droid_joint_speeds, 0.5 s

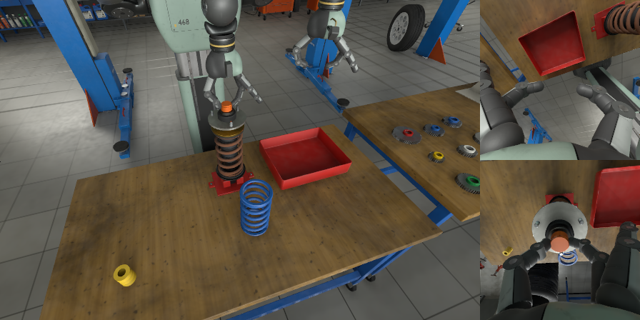R joints 125 10 -113 110 -63 27 99, 444 -1 350, 0 0 -100, 0 100 0, 24, tips 0 -22 143, 23 93 137, 0 19 145, -23 93 137. L joints 137 50 -121 121 -83 29 -142, 443 275 410, -1 0 -100, -44 -90 0, 48, tips 0 34 130, 23 -102 129, 0 -32 131, -23 -102 129. Torso joints 770. Base. Camera 990 -126 686, -67 20 -72, 30 95 -2

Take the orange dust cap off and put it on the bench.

[0.13, 0.05, 0.08, -0.02, -0.09, 0.17, -0.05, 0.93, 0.000, -0.002, 0.003, 0.000, -0.013, 0.007, 0.000, 0.000, 0.002, 0.000, -0.013, 0.007, 0.02, -0.01, -0.01, 0.01, 0.02, 0.00, 0.01, 0.63, 0.000, -0.002, -0.002, 0.000, -0.002, 0.000, 0.000, -0.004, 0.001, 0.000, -0.002, 0.000, 0.000, 0.000, 0.000, 0.000]
